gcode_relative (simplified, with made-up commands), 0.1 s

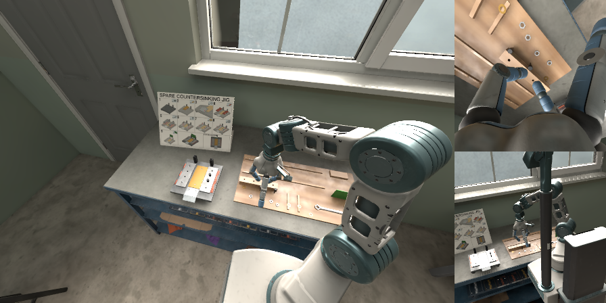R 440 124 107, 0 0 -100, 0 100 0, 21, tips 0 -20 158, 124 0 138, 0 20 157, -124 0 138. Base. Camera 17 182 728, 65 16 -74, 24 -97 0

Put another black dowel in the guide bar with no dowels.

G91 G1 X0.5 Y0.1 Z-8.1 A0.0 B0.0 C0.0 S21.7
